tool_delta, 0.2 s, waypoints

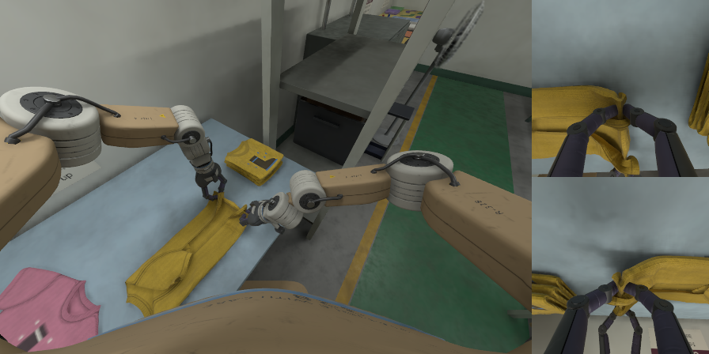R -66 564 276, -47 81 36, -61 0 -80, 2, tips 0 -8 146, 0 10 146. L -178 563 353, 7 100 -5, 61 0 79, 3, tips 0 10 145, 0 -9 145. Base. Head 0 52. Camera 619, 0 79 61, 100 0 0

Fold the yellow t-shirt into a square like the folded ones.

R490508487500500500498t500527484i500465478 L500492485500500500497t500475486i500533479 B500500500
